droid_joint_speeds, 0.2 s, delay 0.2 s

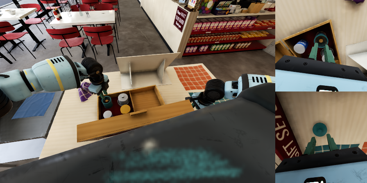R joints 106 88 -127 126 70 -64 -45, 269 -420 79, -1 0 -100, 100 -4 -1, 37. L joints 98 15 -104 77 -90 75 -64, 511 64 132, 1 1 -100, 80 -59 0, 22. Torso joints 503. Base. Head -17 52. Camera 105 -22 622, 59 -18 -78, -30 -96 0

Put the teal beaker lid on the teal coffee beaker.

[0.00, 0.00, 0.00, 0.00, 0.00, 0.00, 0.00, 0.66, 0.02, 0.01, 0.01, 0.01, 0.01, 0.02, 0.00, 0.80, 0.000, 0.000, 0.000, 0.00, 0.00, 0.00]
